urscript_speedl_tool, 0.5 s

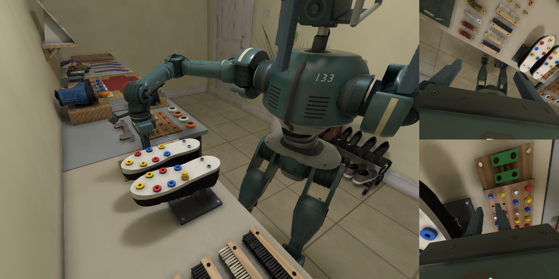R -232 420 629, 1 100 -1, -53 1 85, 26. L 136 46 225, 0 100 0, -74 0 68, 110. Base. Camera 527, 0 52 86, 100 -1 0

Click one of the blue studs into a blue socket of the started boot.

speedl(in_tool([0.000, 0.009, 0.088, 0.00, 0.00, 0.00]), a=5) # right
rq_move(195) # right
speedl(in_tool([0.000, 0.000, 0.000, 0.00, 0.00, 0.00]), a=5) # left
rq_move(0) # left
set_base([0.000, 0.000, 0.000])
